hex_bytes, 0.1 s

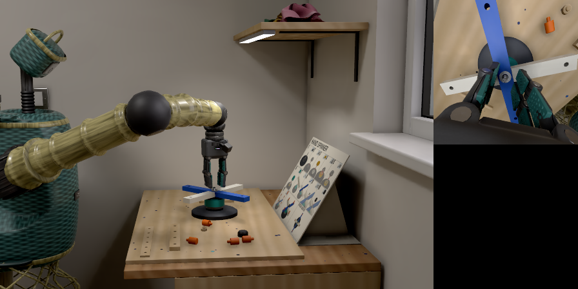R -8 391 1866, 0 100 0, -94 1 -34, 33. Camera 519, 0 14 99, 100 1 0

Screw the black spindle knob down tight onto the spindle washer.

8D380D7E28058017D3A83
